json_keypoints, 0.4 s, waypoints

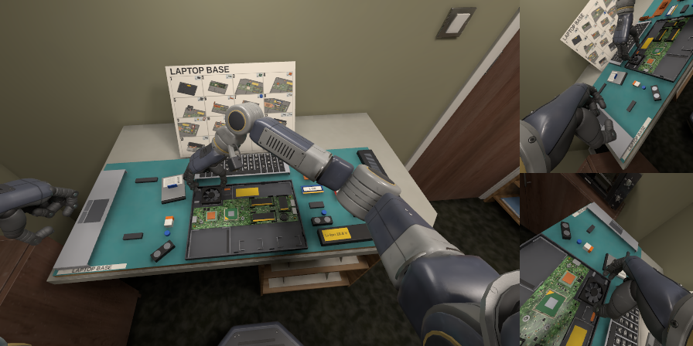R 509 103 927, 0 0 -100, -1 100 0, 60, tips 15 9 124, 24 84 125, 6 84 125, -10 40 66, -22 39 60. L 349 358 1040, 0 0 -100, -91 42 0, 13, tips 18 -27 107, 18 -67 108, 6 -44 74, -10 -40 66, -21 -39 60. Base. Camera 111 -5 1429, 65 -6 -76, -9 -100 0
{"right": {"points": [508.8, 103.5, 1047.4, 509.3, 63.2, 927.5, 508.5, 143.5, 927.4], "thumb": [15.4, 9.0, 124.3], "index": [23.7, 84.4, 125.4], "middle": [6.2, 84.2, 125.3], "ring": [-9.7, 40.1, 65.9], "little": [-21.7, 38.8, 59.6]}, "left": {"points": [348.4, 357.6, 1160.5, 333.9, 364.6, 1040.4, 363.6, 350.8, 1040.5], "thumb": [17.7, -27.4, 106.7], "index": [17.7, -66.8, 107.8], "middle": [6.3, -43.6, 74.1], "ring": [-10.2, -40.3, 65.9], "little": [-21.2, -39.4, 59.6]}, "base": [0.0, 0.0, 0.000]}

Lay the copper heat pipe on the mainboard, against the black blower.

{"right": {"points": [525.5, 14.3, 1047.3, 509.4, -23.1, 927.5, 541.3, 50.6, 927.2], "thumb": [15.5, 9.1, 124.3], "middle": [6.2, 85.2, 125.3], "ring": [-9.7, 40.8, 65.8], "little": [-21.5, 38.9, 59.7]}, "left": {"points": [348.3, 357.3, 1160.5, 333.7, 364.5, 1040.5, 363.7, 350.6, 1040.5], "middle": [6.3, -43.6, 74.2], "little": [-21.6, -39.4, 59.8]}}
